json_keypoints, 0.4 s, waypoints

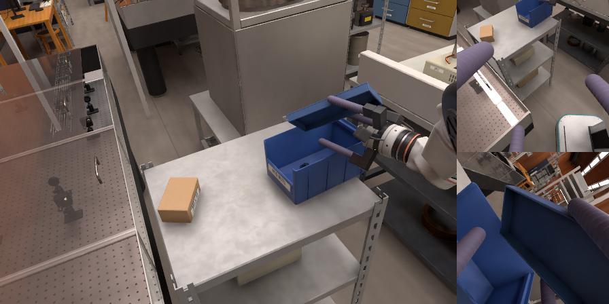R 427 -748 200, 88 -48 -4, 16 21 97, 105. L 422 50 402, 8 -85 -51, -98 -17 14, 116. Camera 358 -75 642, 38 -69 -62, -91 -39 -13
{"right": {"points": [322.0, -690.7, 204.4, 417.6, -760.9, 139.2, 437.1, -735.0, 260.3]}, "left": {"points": [413.1, 152.2, 463.7, 356.1, 38.0, 411.4, 488.8, 61.3, 392.8]}}

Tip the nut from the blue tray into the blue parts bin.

{"right": {"points": [323.9, -688.9, 203.6, 420.7, -758.2, 145.6, 437.9, -734.2, 253.6]}, "left": {"points": [415.6, 153.2, 463.0, 358.6, 39.0, 410.8, 491.3, 62.3, 392.1]}}
